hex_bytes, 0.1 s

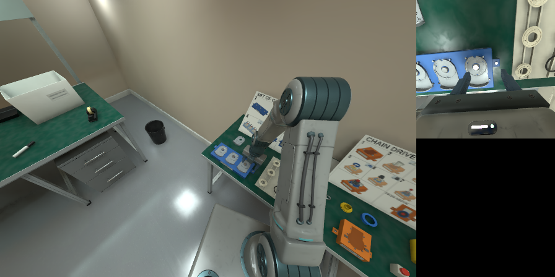R 240 704 403, 0 100 0, 76 0 -65, 70. Base. Camera 768, 0 76 65, 100 0 0

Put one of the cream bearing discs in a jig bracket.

7C99167FF800800800680800800800
